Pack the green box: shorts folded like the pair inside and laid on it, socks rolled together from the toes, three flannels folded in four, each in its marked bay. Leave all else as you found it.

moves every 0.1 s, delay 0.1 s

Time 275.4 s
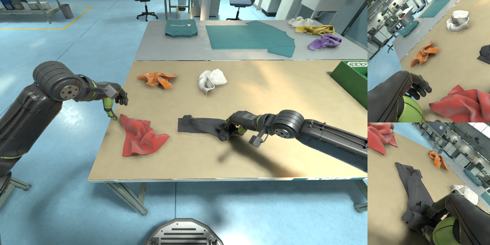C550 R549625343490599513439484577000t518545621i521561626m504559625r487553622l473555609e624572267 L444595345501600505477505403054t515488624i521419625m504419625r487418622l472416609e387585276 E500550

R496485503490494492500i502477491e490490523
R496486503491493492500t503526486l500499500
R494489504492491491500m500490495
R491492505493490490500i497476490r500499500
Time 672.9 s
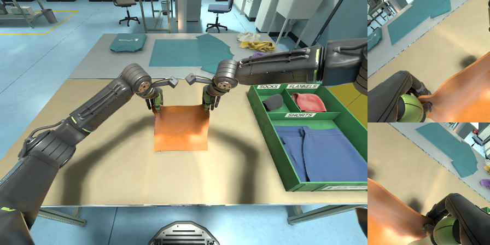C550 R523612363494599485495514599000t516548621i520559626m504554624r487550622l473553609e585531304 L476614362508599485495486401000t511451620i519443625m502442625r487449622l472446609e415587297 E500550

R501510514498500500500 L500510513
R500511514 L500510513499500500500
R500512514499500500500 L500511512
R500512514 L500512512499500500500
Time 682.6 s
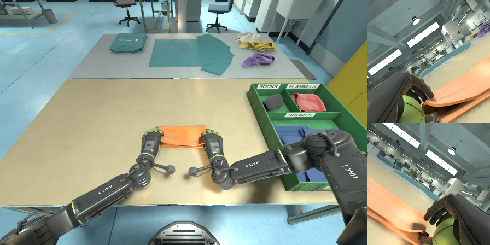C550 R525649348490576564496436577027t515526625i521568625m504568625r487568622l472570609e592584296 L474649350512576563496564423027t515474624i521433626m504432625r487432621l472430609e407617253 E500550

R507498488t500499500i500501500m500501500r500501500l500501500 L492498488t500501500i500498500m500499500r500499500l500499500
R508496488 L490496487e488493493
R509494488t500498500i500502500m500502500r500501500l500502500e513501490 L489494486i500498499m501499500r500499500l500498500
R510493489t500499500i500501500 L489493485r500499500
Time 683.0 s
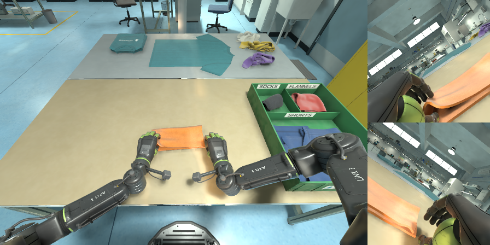C550 R528649343490577564496436577028t515525625i521569625m504568625r487569622l472571609e596584294 L470648345512576563496564423029t514475624i521431626m504431625r487431622l472429609e402616249 E500550

R510494488t500499500i500501500r500501500 L489493485t501501500i500498500m501498500r500499500
R510492489 L488492485r500499500
R510491490499499500500t500497500i500503500m500503500r500503500l500503500e514496490 L487491487499500500500t500503500i499497500m500497500r500498500l501498500
R508485496495495498500 L483483490495501500500t500502500
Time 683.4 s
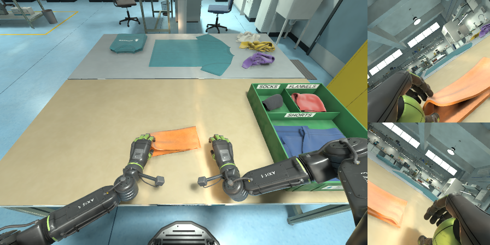C550 R532646338490576564496436576031t515524624i521570625m504570625r487570622l472572609e601583290 L465645339512576563496564423032t515476624i521429625m505429625r487430622l472428609e396612245 E500550

R507477502491491497500t500495500i500504500m500504500r500504500l500504500 L480474493491503501500t500503500i499497500m500497500r500497500l500497500
R507472505489488497500 L479469494489504501500m500498500r500498500
R506472505489487497500t500496500i500504500m500504500r500504500l500504500e527464485 L479469494489504501500t500503500i500498500m500497500r500497500l500498500e468457512
R506471505489487497500 L478469493488504501500
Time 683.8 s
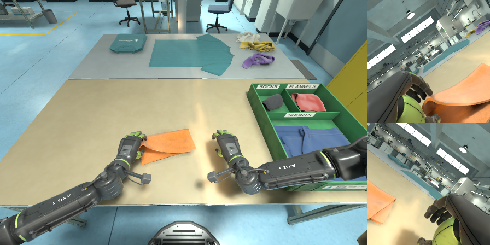C550 R535638338486583553485445582039t515520624i521574626m504574625r487574622l472577609e611572286 L457636335514583554492555417038t515479624i521425625m504426625r487427622l472425609e385601246 E500550

R506472504490489497500 L480471493489504501500m500498500r500499500
R504482502494493498500 L488481495493502501500
L496492498
Li500502500
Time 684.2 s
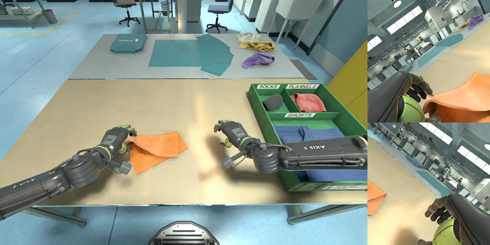C550 R537628339483590539469457585044t514517624i521577626m504577625r487577622l472579609e619559281 L450626332514590541487543410042t515481624i521423625m504424625r487425622l473424609e375584249 E500550

Lm500500501
R500499499500500500500
Li499502500
Lm500501499
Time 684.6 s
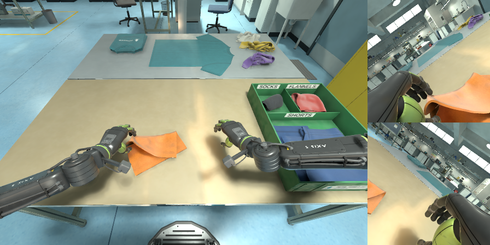C550 R537628339483591539469458585044t514517624i521577626m504577625r487577622l472579609e619559281 L450626332514590540487542410041t515481624i521425625m504425626r487425622l473424609e375584249 E500550

hold
hold
hold
hold
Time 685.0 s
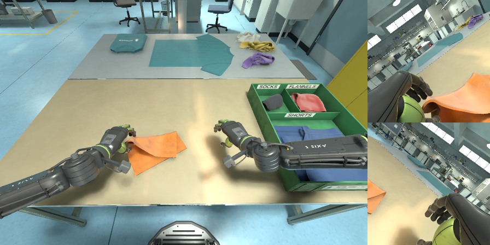C550 R537628339483591539469458585044t514517624i521577626m504577625r487577622l472579609e619559281 L450626332514590540487542410040t515481624i520426625m504425625r487425622l473424609e375584249 E500550

Li501500500
Li501500501m501500501
hold
hold
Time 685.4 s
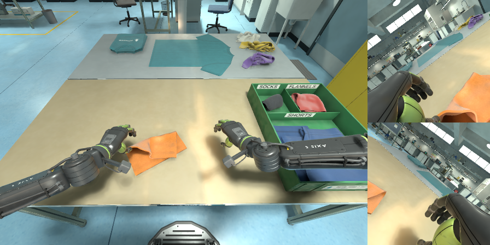C550 R537628339483590539469458585044t514517624i521577626m504577625r487577622l472579609e619559281 L450626332514590540487542410040t515481624i521426626m504425625r487425622l473424609e375584249 E500550

Li500500499
Lm499500499
hold
Ri500499500m500499500
R498500498 L502501499499504501500
R495501495501500501500t501501500r501499500l500499500 L503504500497510503500
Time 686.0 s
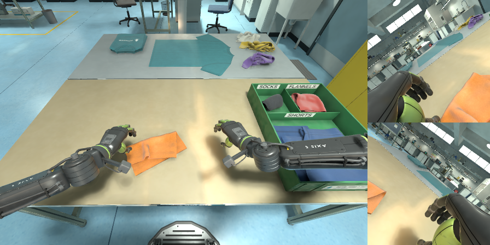C550 R537628339483590539469458585044t514517624i521577626m504577625r487577622l472579609e619559281 L450626332514590540487542410040t515481624i521426625m504426625r487425622l473424609e375584249 E500550

R493502494502500501500 L504505501496514504500
R493503494502500500500i500499500m500499500r500499500 L505505500495514504500
R493503494502499500500l500499500 L505505500495514504500
R493503493503499500500t500501500i500499500r500499500 L505505500496514504500t500499500m500501500r500501500
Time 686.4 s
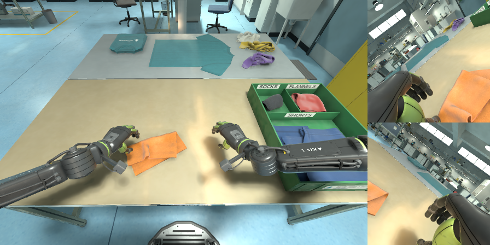C550 R535629338482590541469456584043t515518624i521576626m504576625r488576622l472578609e617561282 L451628332516593533470536412040t515481624i521426625m504425625r487425622l473424609e374580251 E500550

R493503493 L505504500496514504500t500496500i500501500
R493503493502500501500t500501500i500499500m500499500r500499500l500499500 L505504500495514504500t500499500i500500501
R493503494502500501500 L505505500495514503500
R493503494502500500500t500501500i500499500m500499500r500499500l500498500 L506505500496514503500
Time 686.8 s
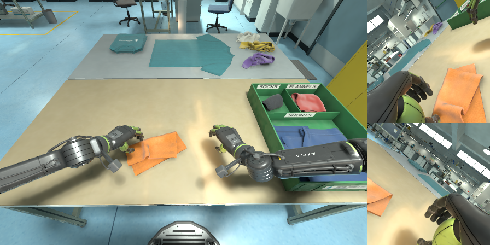C550 R532631335481588543469453582041t515519624i521575626m504575625r488575622l472578609e616565283 L453631332515596523450528418037t515479624i521426625m504426625r487426622l473424609e374576256 E500550

R493502494503500500500t500501500i500499500 L506505500496514504500i500501499
R493503493503499500500t500502500i500499500m500499500r500499500e494506505 L505505500496514504500
R494503494t500504500i500498500m500499500 L505505500495514504500
R493503494502500500500t500502500i500499500m500498500r500499500l501499500 L506505500495514504500l500501500
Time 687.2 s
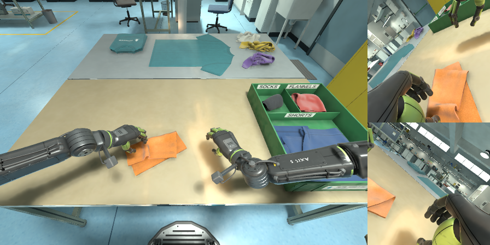C550 R528633333481586547469450581039t515520624i521574625m504574625r488574622l472576609e614568285 L456634332514598514432519429038t515480624i521427625m504426625r487426622l473424609e375574262 E500550

R493503494502500500500m500499500 L506505500496514504500
R493503494502500501500i500499500m500499500r500499500l500499500 L506506500496514504500m500501500r500501500
R491504492503499501500 L506509500496515505500t500496499i500501500
R489505491503499501500m500499500r500499500l500499500 L507512500498516506500t500499500i500500501e512503520
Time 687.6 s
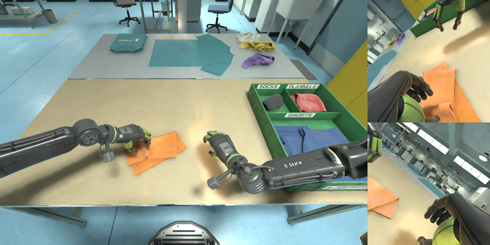C550 R525634331480585549469448579035t515522625i521572625m504572625r488573622l473575609e611572286 L458637332510599505418511444038t515480624i521427625m504427625r487426622l473424609e378573269 E500550

R487506490503499501500 L507515500499517506500t500497500i500501500l500501500
R486506490503499501500t500501500i500499500m500499500r500499500l500499500 L507516500499516505500t500501500
R487506491503498501500r500499500e489511505 L505516500499511504500t500501500
R490505492503498501500m500499500r500499500l500499500e491508504 L502515499499505502500
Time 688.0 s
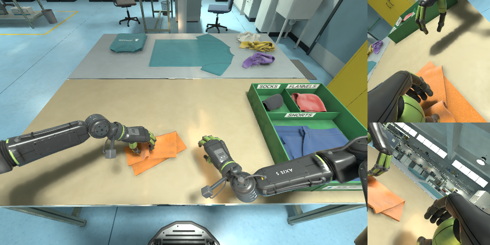C550 R520637327478583552468444576034t515522625i521571625m504571625r488572622l472574609e607578288 L460643333502600501406502465034t515477624i521428625m504427625r487427622l473425609e383575277 E500550

R492503493503499501500 L500514498
R492503492502499501500r500499500 L500514498
R494502495 L500510499
hold
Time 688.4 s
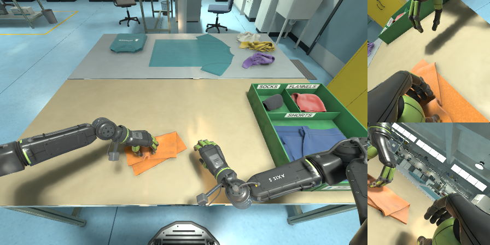C550 R516639324476580555468440573033t515523625i521571625m504570625r488571622l472573609e604582289 L461650332500600499405500469035t515478624i521428625m504427625r487427622l473425609e385578278 E500550

hold
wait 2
Lt500499500i500501500m500501500r500502500l500502500
Lt501495499r500505500l500505500
Lt500500501i500500501r500502500l500501500
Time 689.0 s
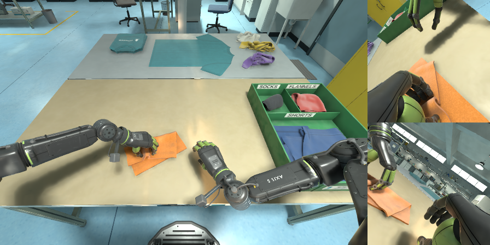C550 R515639324476580555468440573033t515523625i521571625m504570625r488571622l472573609e603582289 L461651333500600500405500469035t515478624i521428625m504428625r487427622l473426609e386579278 E500550

Lt501493499i500503500m500501500r500504500l500503500
Lt500501500i500501500r501500500l500499500
Lt500501500m500501501r500501500l500501500
Lt499501501i500502500m500501501
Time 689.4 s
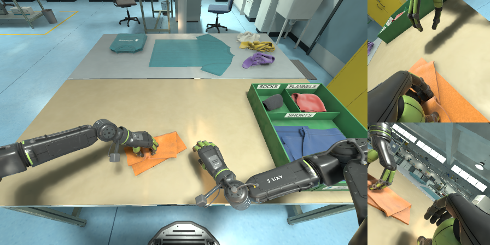C550 R515639324476580555468440573033t515523625i521571625m504570625r488571622l472573609e603582289 L461651333500600500405500469029t516473624i521431625m504429625r488431622l472429609e386579278 E500550

Lt500496500m501500500r500503500l500504500
Lt500499500i500501500m500502500r500501500l500501500
Lt501493498i500503499m500504499r500505500l500505500
Lt501488497i500506499m500505499
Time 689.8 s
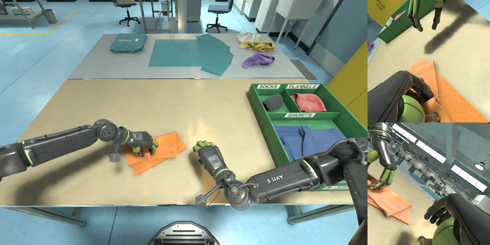C550 R515639324476580555468440573033t515523625i521571625m504570625r488571622l472573609e603582289 L461651333500600500405500469027t515473624i521432625m504430625r488433622l472431609e386579278 E500550

L501499499t502479493i499511497m500506498
Lt503472488i499516495m500509497
Lt503476489i499514495m500509497r500502500l500502500
Li500514495r500503500l500503500
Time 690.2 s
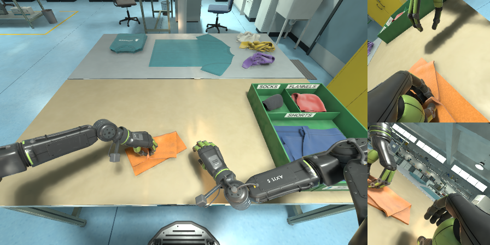C550 R515639324476580555468440573033t515523625i521571625m504570625r488571622l472573609e603582289 L461651333500600500405500469004t517457619i520439623m504437623r488437622l472435610e386579278 E500550

L501499499t502480490i500516495m500505499r500503500l500504500
Lt502480490m500505499r500503500
Lt502479489i499518494m500506499r500503500l500503500
Lt502478488i499519493m501506498r500503500l500503500
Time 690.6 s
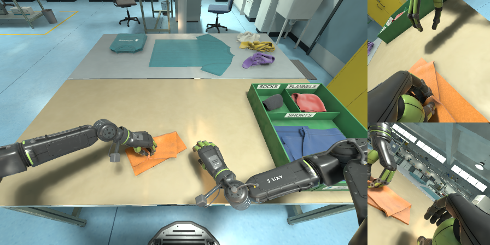C550 R515639324476580555468440573033t515523625i521571625m504570625r488571622l472573609e603582289 L461651333500600500405500469000t517455620i521439625m504442623r488441622l472439610e386579278 E500550

Lt502477488m501507498r500503500
L501499499i499519493r500503500l500502500
Lt502476487i498520492l500502500
Lm500508497r500502500
Lt502475487i498521492l500502500
hold
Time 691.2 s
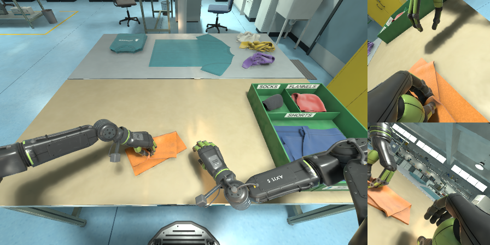C550 R515639324476580555468440573033t515523625i521571625m504570625r488571622l472573609e603582289 L461651333500600500405500469000t518455621i522440625m505443624r488445622l472443610e386579278 E500550

Lm500508497r500501500
Lt501474486i496522491m500508497r500502500l501502500
Lt501473485m500508497
Lr500502500
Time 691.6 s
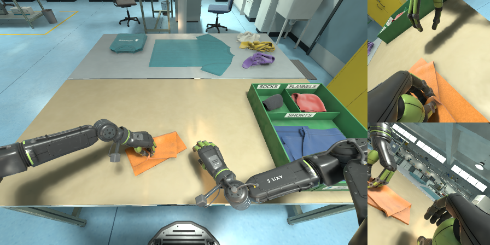C550 R515639324476580555468440573033t515523625i521571625m504570625r488571622l472573609e603582289 L461651333500600500405500469000t519455621i524440626m504444624r488446622l472445610e386579278 E500550

Lm501508497
Li497523490m501508496
Ll500501500
L501496500
L501490501
L500487502
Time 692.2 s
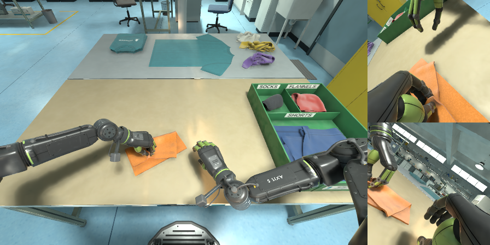C550 R515639324476580555468440573033t515523625i521571625m504570625r488571622l472573609e603582289 L461650333500600500405500469000t517455621i521440626m504445624r488448622l473447610e386579278 E500550

L500487501
L500487501
L500486502
L500485503
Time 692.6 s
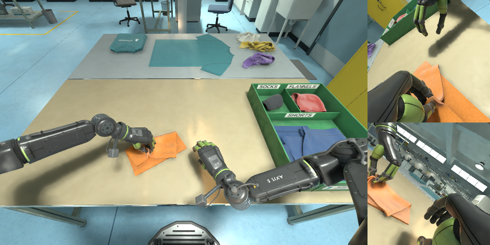C550 R515639324476580555468440573033t515523625i521571625m504570625r488571622l472573609e603582289 L461646333500600500405500469000t517455621i521440626m504445624r488448622l473447610e385577279 E500550

L500485504
L499485504
L499484504
L500484505
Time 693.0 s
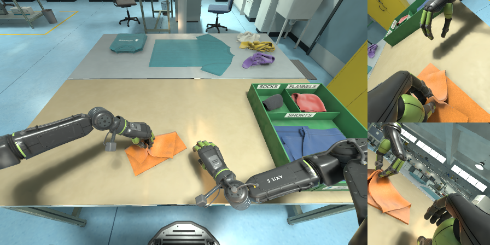C550 R515639324476580555468440573033t515523625i521571625m504570625r488571622l472573609e603582289 L461640335500600500405500469000t517455621i521440626m504445624r488448622l473447610e385574279 E500550

L500484505
L500488503
hold
hold
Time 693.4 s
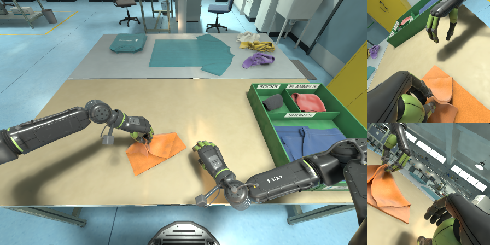C550 R515639324476580555468440573033t515523625i521571625m504570625r488571622l472573609e603582289 L460634337500600500405500469000t517455621i521440626m504445624r488448622l473447610e384572280 E500550

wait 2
R502496499 L501495500
R503492499 L501491501
R504489500 L502487501
R504488500 L502485501e500491504
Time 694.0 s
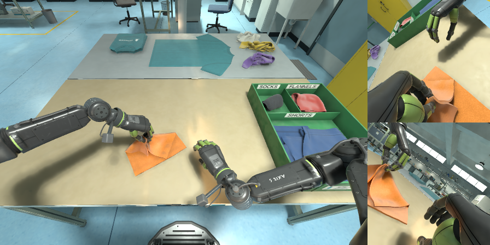C550 R516637324476580555468440573033t515523625i521571625m504570625r488571622l472573609e604581288 L461631338500600500405500469000t517455621i521440626m504445624r488448622l473447610e385572280 E500550

R504486501 L502483502e500491504
R505485501 L502482503
R506484502 L503481503
R505482502500500501500e507487499 L503479503
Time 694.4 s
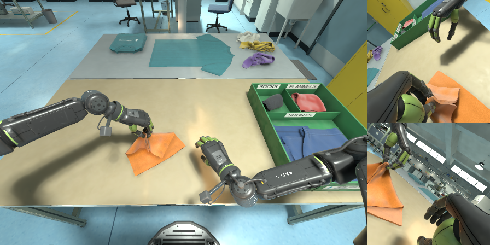C550 R518632325476580555467440573033t515523625i521571625m504570625r488571622l472573609e607578288 L461624339500600500405500469000t517455621i521440626m504445624r488448622l473447610e384569281 E500550

R506481501499501503500e509486498 L503477503
R506481501498501506500e511487494 L504475503500499500500
R507480502497501509500e514487490 L505475503500497500500
R507479503496501511500r500501500 L505474504500495500500
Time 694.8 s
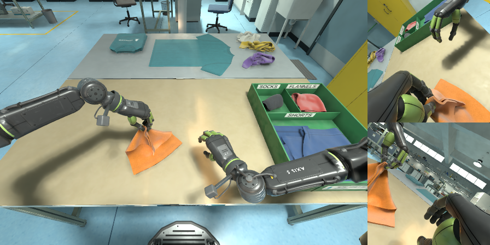C550 R520624326471580553472440575033t515523625i521571625m504570625r488571622l472573609e611572286 L463615341500600500405500468000t517455621i521440626m504445624r488448622l473447610e385566283 E500550

R507480502495502512500 L505474503500494500500
R507480503494502513500 L505472503500492500500
R506479503494502513500 L506471504501491500500
R506479503494502513500m500501500 L506472504500491500500
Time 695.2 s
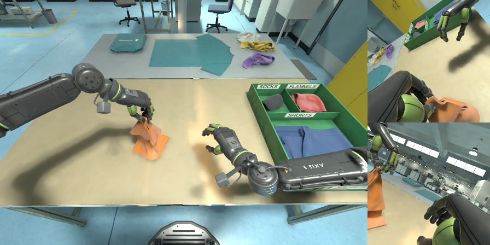C550 R522615327458577548484442580033t515523625i521571625m504570625r488572622l472573609e617567280 L465604343500600500409500459000t517455621i521440626m504445624r488448622l473447610e385561285 E500550

R505480502494502514500e511489488 L507472503500491500500
R505480502494502514500 L507471503500491500500
R505480503495502514500 L508470503500491500500
R505481503495502514500t500499500i500501500l500501500 L508471504500491500500e506484508
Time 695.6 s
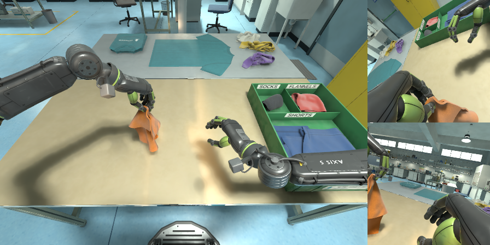C550 R524607328444572542498448585033t515523625i521571625m504571625r488572622l472573609e622563275 L468592344500600500415500447000t517455621i521440626m504445624r488448622l473447610e387557287 E500550

R504482503494502514500 L508472503500491500500
R503482503494502514500 L508472502500491501500
R502483502494502514500 L509471503501491500500t503473485
R502484502494502513500r500501500 L509472503501491500500m501509496
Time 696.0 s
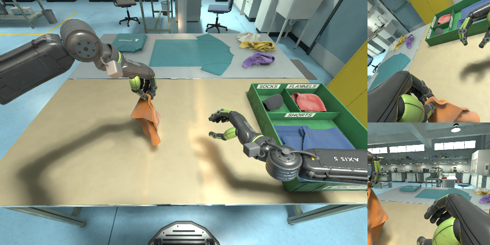C550 R525600330433563539509455589034t515522625i521571625m504571625r488572622l472574609e625561269 L471581346500600500422500437000t517455621i521440626m504445624r488448622l473447610e389550291 E500550

R501485503494502513500 L509474502500491500500
R501485503495502513500 L510474502500491500500
R501487502495502513500e503497496 L510474502500491500500
R500488501494502513500 L510475501500492500500
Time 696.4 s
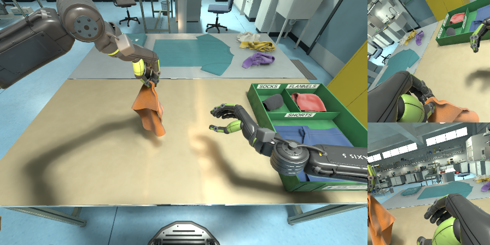C550 R525592331421551535521468592034t515522625i521572625m504571625r488573622l472574609e627560266 L475569347500600500432500426000t516455621i521440626m504444624r488448622l473447610e394544294 E500550

R499488502495502512500 L509477501500492500500
R499489502495502512500m500501500 L509478501500492500500
R498490502495502511500e501508497 L509478501501493500500
R498491501495502511500e500510497 L509480501500493500500
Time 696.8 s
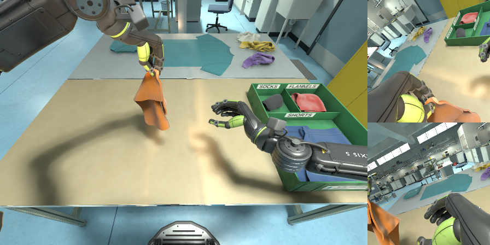C550 R525588332415540534527478594034t515522625i521572625m504572625r488573622l472574609e627560265 L479561348500600500441500420000t516455621i521440626m504444624r488448622l473447610e399538297 E500550

R498492501496501510500e499509498 L509481500500493500500
R498492501496501509500e499509498 L508482500500494500500
R498493501496501508500e499509498 L507484500500494500500
R497494500497501508500 L507485500500494500500
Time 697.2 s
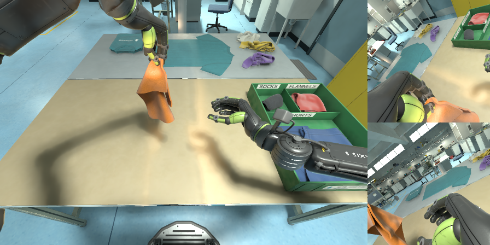C550 R524584333410529533532489594035t515522625i521572625m504572625r488573622l472574609e627564264 L483553349500600500449500414000t516455621i521440626m504444625r488448622l473447610e404532299 E500550

R497495500498501507500 L506487500500495500500
R497495500498501506500 L505488500501496500500
R498495501498501505500e498506501 L504490499501497500500
R498497500498501505500e498508500 L503492499500497500500r500501500
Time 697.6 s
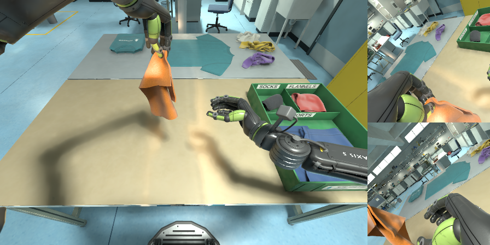C550 R523582334408521534534497594035t515522625i521572625m504572625r488573622l472574609e627567264 L486548349500600500455500411000t516455621i521440626m504444625r488448622l473447610e408528301 E500550

R498498499 L502495499
hold
hold
hold
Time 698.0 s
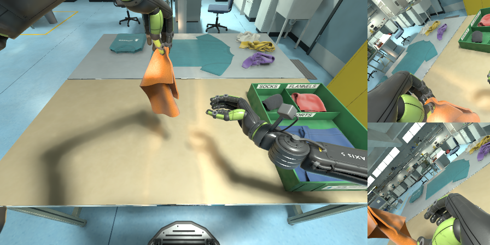C550 R523581334407517534534500594035t515522625i521572625m504572625r488573622l472574609e626568264 L487545350500600500458500409000t516455621i521440626m504444625r488449622l473447610e410527301 E500550

hold
hold
R499499498 L498499498
Le498497498
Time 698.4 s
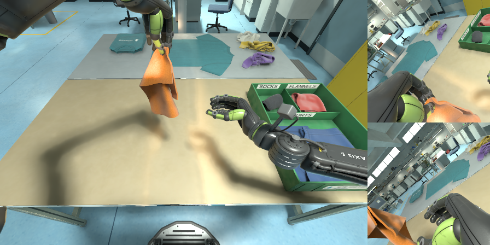C550 R523581334408517534534500594035t515522625i521572625m504572625r488573622l472574609e626568264 L487546349500600500458500409000t516455621i521440626m504444625r488449622l473447610e410527301 E500550

hold
hold
L499499499
hold
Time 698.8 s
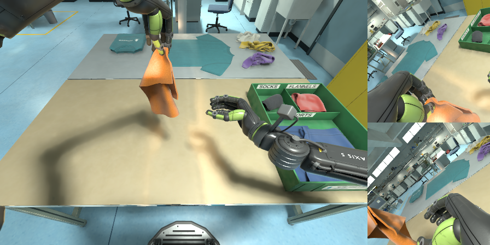C550 R523581334408517534534500594035t515522625i521572625m504572625r488573622l472574609e626568264 L487546349500600500458500409000t516455621i521440626m504444625r488449622l473447610e410526301 E500550

hold
R499499499
hold
hold
hold
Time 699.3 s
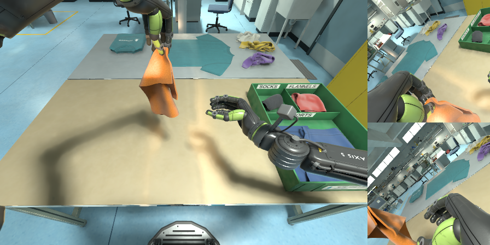C550 R523581334408517534534500594035t515522625i521572625m504572625r488573622l472574609e626569264 L487546349500600500458500409000t516455621i521440626m504444625r488449622l473447610e410526301 E500550

hold
hold
R492496500499504499500m500499500r500499500e493509510
R485494500499508498500t500501500i500499500l500499500e485517521
